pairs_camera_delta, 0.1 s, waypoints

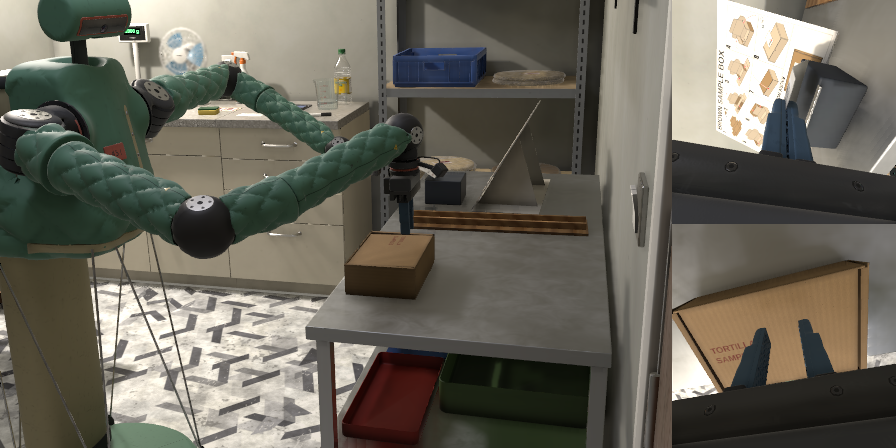R 158 5 1793, 7 96 28, -28 29 -91, 30. L 208 -191 2450, 95 18 -25, -9 94 33, 0. Base. Camera 666, -4 -96 -29

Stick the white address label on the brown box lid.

R: position x=+0 y=+0 z=+0 | L: position x=-9 y=+0 z=-34 rotation rx=-0.1 ry=-0.3 rz=-0.7 | base forward=+0 left=+0 turn_left=+0.1
